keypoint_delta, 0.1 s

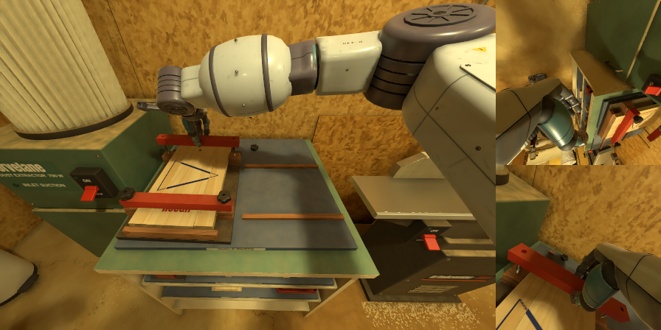R -179 324 543, 0 99 12, 6 -12 99, 28, tips 22 34 153, 31 82 154, 6 83 154. L -474 342 37, 86 0 51, 0 -100 0, 45, tips 21 -25 153, 30 -90 154, 6 -90 155. Base. Head 0 40. Camera 1254, 0 64 77, 100 0 0

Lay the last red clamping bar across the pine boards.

R500506500501498515499501486t504533489i499480494m500488496 L500500500500496500500505500t500500500i500500500m500500500 B500500500 E500500
